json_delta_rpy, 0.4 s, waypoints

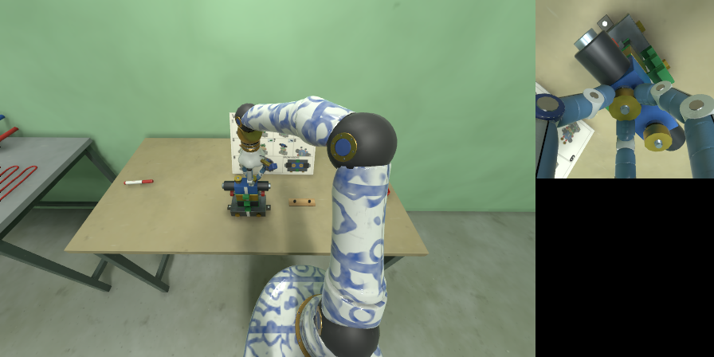R 498 206 200, 0 1 -100, -37 93 1, 22, tips 0 -18 146, 16 8 146, -16 11 146. Base. Head 0 48. Camera 18 151 732, 67 0 -74, 0 -100 0

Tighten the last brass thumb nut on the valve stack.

{"arm": {"position": {"x": 1.8, "y": 0.6, "z": 0.6}, "rotation": {"roll": 0.3, "pitch": 0.4, "yaw": -50.6}, "grip": 0.05, "thumb": {"thumb_x": 0.0, "thumb_y": 12.2, "thumb_z": -5.8}, "index": {"index_x": -21.0, "index_y": -8.0, "index_z": -11.0}, "middle": {"middle_x": 17.5, "middle_y": -12.4, "middle_z": -10.8}}, "base": {"forward": 0.1, "left": 0.1, "turn_left": 0.0}}
